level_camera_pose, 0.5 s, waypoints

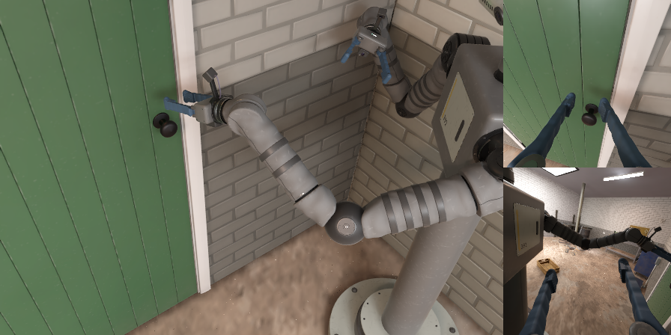R 351 774 1215, -23 7 -97, -91 -36 19, 124. L -175 775 1043, -73 30 62, 68 16 72, 49. Camera 1934, 2 70 71, 100 -2 0
R588693554477507403409464519124 L456694511427530562568516572049

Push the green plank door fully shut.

L465694502428531562569516571123
